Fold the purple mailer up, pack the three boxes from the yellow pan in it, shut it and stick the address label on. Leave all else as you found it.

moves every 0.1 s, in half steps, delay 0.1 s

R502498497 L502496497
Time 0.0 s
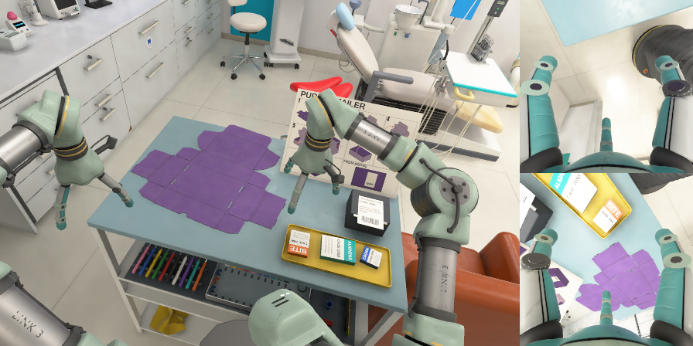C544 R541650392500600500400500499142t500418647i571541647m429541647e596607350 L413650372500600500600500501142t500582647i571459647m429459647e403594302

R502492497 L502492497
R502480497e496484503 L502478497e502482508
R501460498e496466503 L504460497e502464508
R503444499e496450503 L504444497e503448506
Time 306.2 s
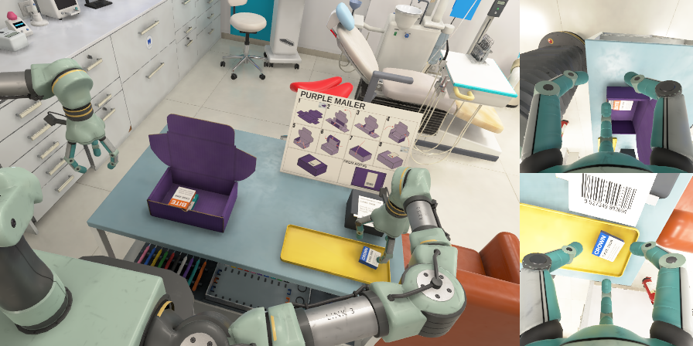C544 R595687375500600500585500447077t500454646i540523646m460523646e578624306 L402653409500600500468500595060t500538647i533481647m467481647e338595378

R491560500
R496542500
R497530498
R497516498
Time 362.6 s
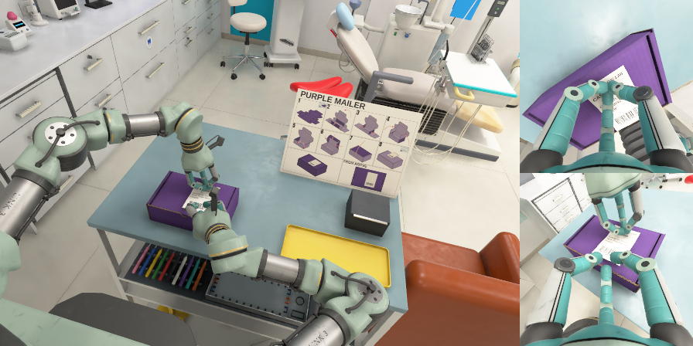C544 R477668384459543580581558510014t500485647i513507647m487507647e566652314 L472680418519598498595481474000t500509646i506498645m493499645e405613377

R550482489501478503500
R542486494499486502500
R539488496500488500500
R538488498500490500500e526434457
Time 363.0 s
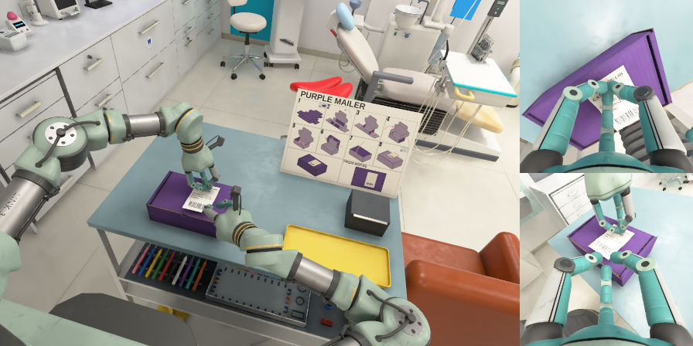C544 R486665382450542575578559519014t500485647i513507647m487507647e574647301 L472681418519598498595481474000t500509646i506498645m493499645e405613377

R536488497500490500500e521400462 Le505514503
R539486496500490500500e517374461
R539488496500490500500e508380465
R539490496498490499500e498390471
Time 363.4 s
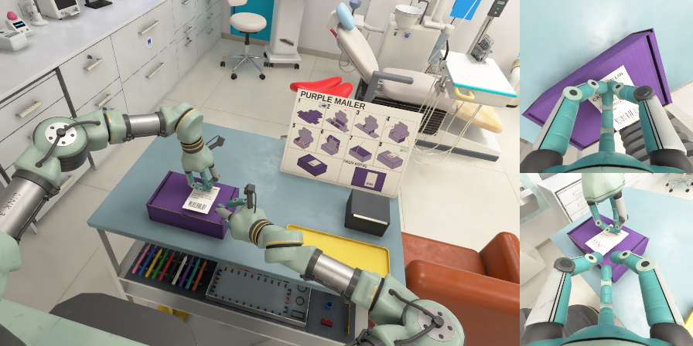C544 R493663382445542572577559525014t500485647i513507647m487507647e578628294 L472681418519598498595481474000t500509646i506498645m493498645e405613377

R537490495498490499500e493400476
R537490495498492499500e487412482
R525492496 Lm502501500
R513496498
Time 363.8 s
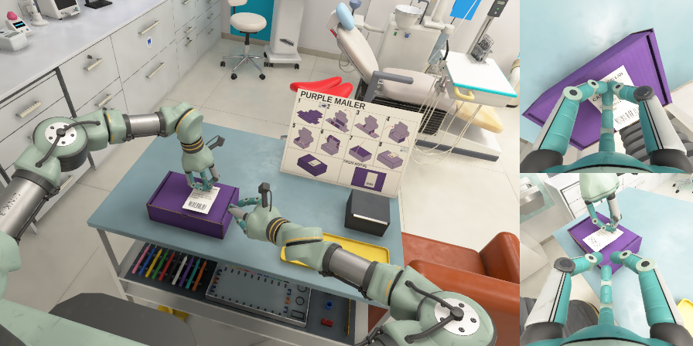C544 R499661381441542569576559528014t500485647i513507647m487507647e576612289 L472681418519598498595481474000t500509646i506498645m493498645e405613377

hold
R497500501500498500500
hold
hold
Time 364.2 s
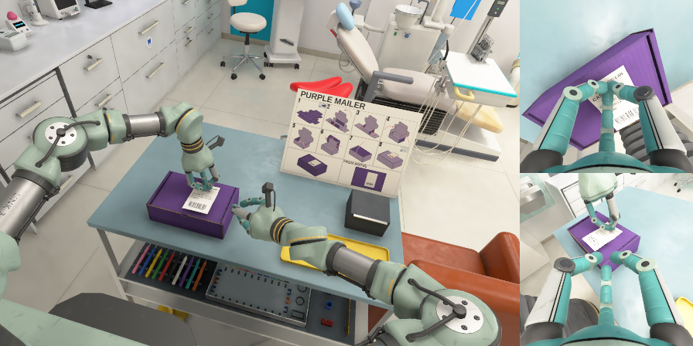C544 R500661381441542569575559529014t500485647i513507647m487507647e576611289 L472681418519598498595481474000t500509646i506498645m493499645e405613377

Li498501500
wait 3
R499500502
hold
hold
Li499500499
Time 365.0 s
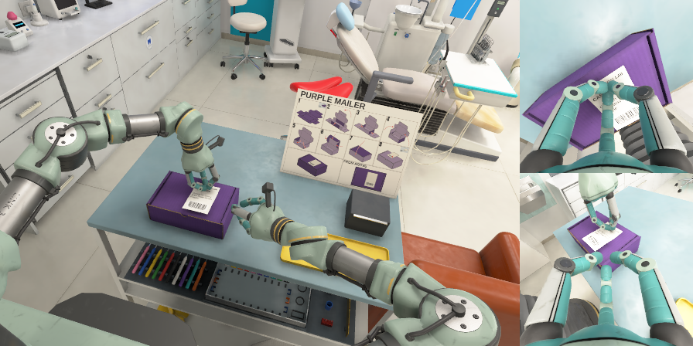C544 R500661381440542568575559529014t500485647i513507647m487507647e576611290 L472681418519598498595481474000t500509646i506498644m494499645e405613377

hold
Lt500497498
L497514494m501500500
L494514485
L493514476m501500500
L492514468t500497499i498500500
L491514463
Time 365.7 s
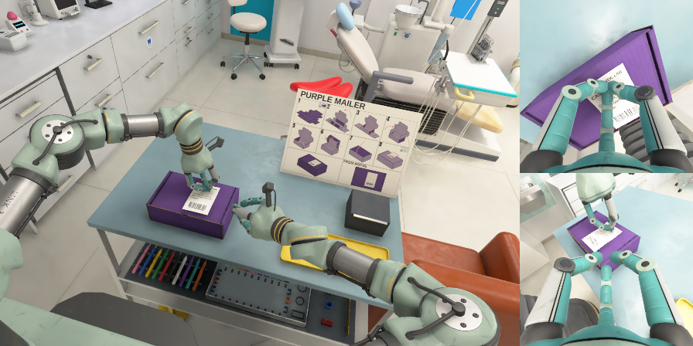C544 R500662381440542568575559529014t500485647i513507647m487507647e576612290 L472681416519598499595481474000t500510646i508499644m495499644e402612377

L491514463t500498499
L490514465
L490514465
L489514466
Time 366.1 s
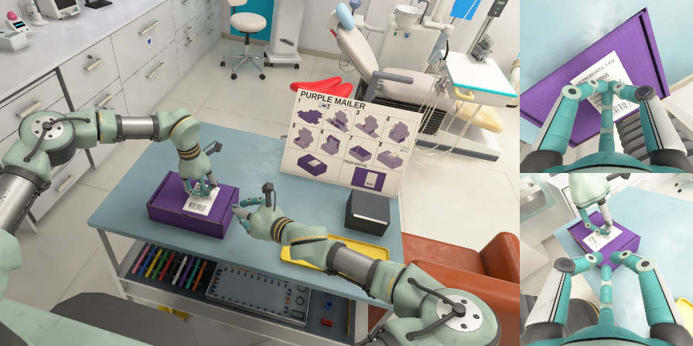C544 R500661381440542568575559529014t500485647i513507647m487507647e576612289 L471681411520598499595481474000t500510646i508499644m495499644e399610377

L490514465
L490514465
L490514465
L490514465
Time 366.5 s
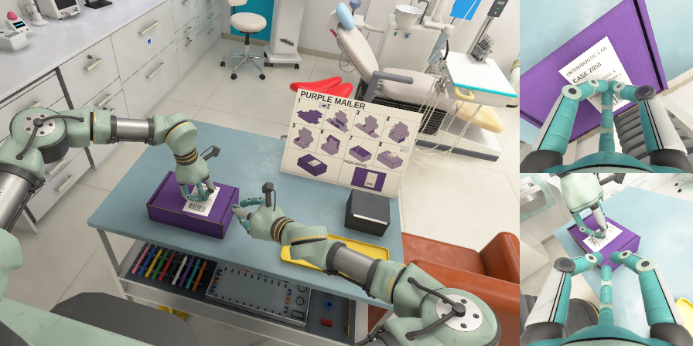C544 R500662381440542568575559529014t500485647i513507647m487507647e576612289 L470681406520598499595481474000t500510646i508500644m495499644e395608377

L490514465i496499500m499499500
L490514465
L490514465
L489514466
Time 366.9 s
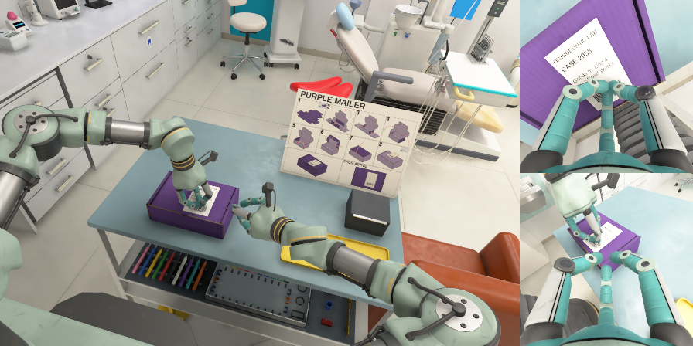C544 R500662381440542568575559529014t500485647i513507647m487507647e576612290 L469681401520598499595481474000t500510646i507500644m494498644e393607377

L491514467m500500501
L491514472
L493514480
Lm500500501
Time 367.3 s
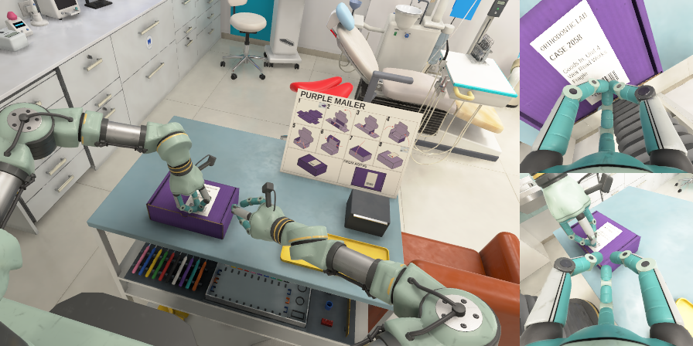C544 R500662381440542568575559529014t500485647i513507647m487507647e576612290 L468682397520598499595481474000t500511646i508501644m495499644e391606377

hold
hold
Li497498500
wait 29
Lm500500501
Li497497500
hold
hold
hold
hold
hold
hold
hold
hold
hold
hold
hold
Rt500497500i502502500m498502500 L495500493t500498499i497499501
Rt500489500i510506500m490506500 L495486493t500505500i504495502m493496502
Rt500481500i517510500m483510500 L497474494t500521502i519486504m478488504
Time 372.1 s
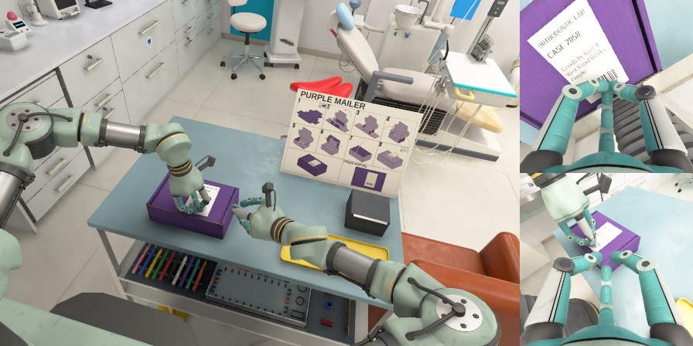C544 R500662381440542568575559529021t500481647i516509647m484509647e576612290 L468681396519598498595481474002t500512646i508499645m493498645e391606377

Rt500479500i519511500m481511500 L497464496t500530501i528480502m470482502
L497472496t500526500i525483501m474485501
Re493488508 L497484498t500513499i514490499m485491499
Lm495496499
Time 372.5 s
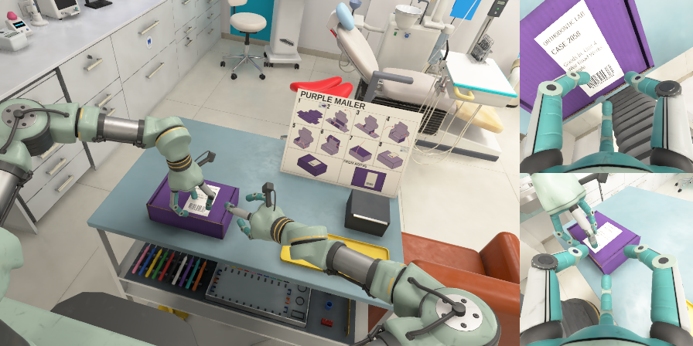C544 R500662381440542569575559529062t500461647i534520647m466519647e576611289 L468677396519598498595481474066t500542647i535480647m465481647e391603376

Re493482508
Lt500499500i499500500
Lm501500500
Re493488508
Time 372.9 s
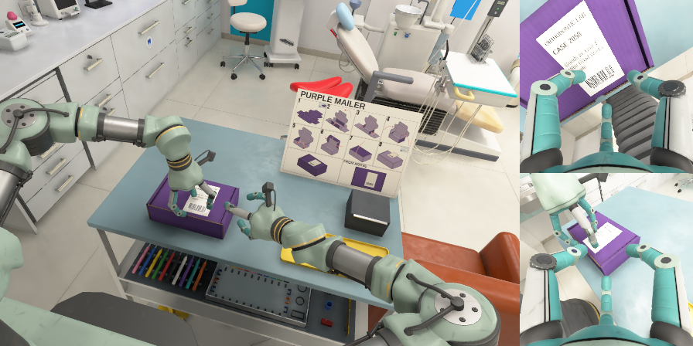C544 R500662381440542568575559529064t500460647i535520647m465520647e575609290 L468676396519598498595481474067t500542647i536479647m464480646e391603376

Lt500499500
Lt500499500
Re493488508
Lt500499500i499501500m501500500
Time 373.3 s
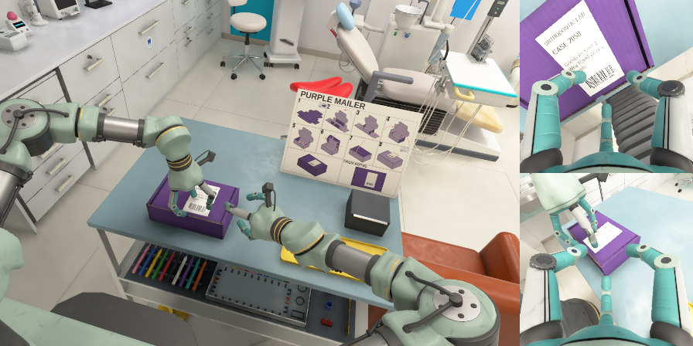C544 R500662381440542568575559529064t500460647i535520647m465520647e574607290 L468677396519598498595481474066t500541647i536479647m464480647e391603376

hold
Re493490508
hold
hold
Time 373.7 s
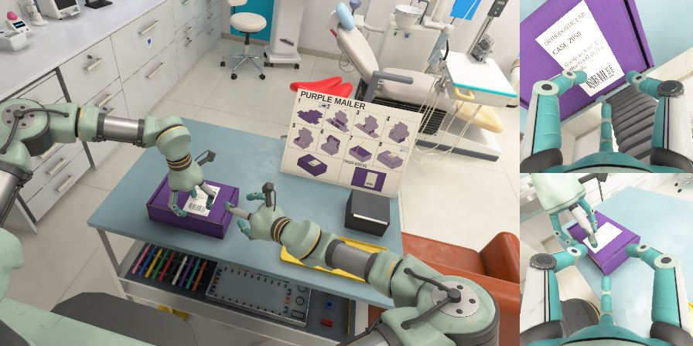C544 R500662381440542568575559529064t500460647i535520647m465520647e573604291 L468677396519598498595481474065t500540647i535480647m465480647e391603376

Re492488510
hold
R499494497 L497492498
R505490496 L491470500
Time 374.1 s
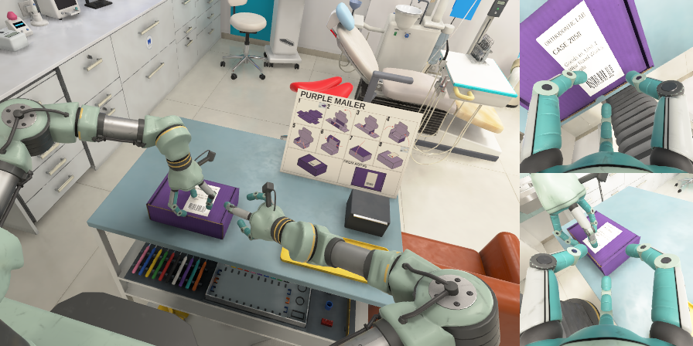C544 R500661381440542568575559529064t500460647i535520647m465520647e572602292 L468676396519598498595481474065t500540647i535480647m465480647e391603376

R513484493 L480446503
R518480492 L459430507
R522478489 L438428513
R524476490 L420428517
